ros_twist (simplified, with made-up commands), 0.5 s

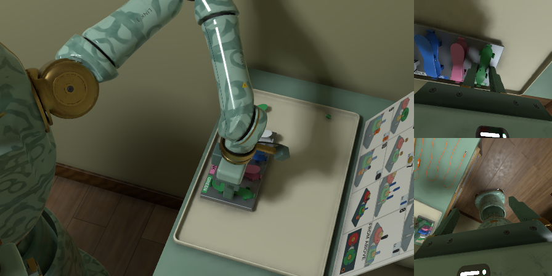R 449 17 277, 0 0 -100, 0 -100 0, 110. L 283 486 34, -4 -6 -100, 69 -72 2, 27. Base. Camera 881 111 1096, -54 29 -79, 48 88 0

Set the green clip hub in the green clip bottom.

right_twist: {linear: {x: 0.000, y: 0.000, z: 0.000}, angular: {x: 0.00, y: 0.00, z: 0.00}}
right_gripper: {position: 0.110}
left_twist: {linear: {x: 0.000, y: 0.004, z: 0.033}, angular: {x: 0.00, y: 0.00, z: 0.02}}
left_gripper: {position: 0.024}
cmd_vel: {linear: {x: 0.000, y: 0.000}, angular: {z: 0.000}}
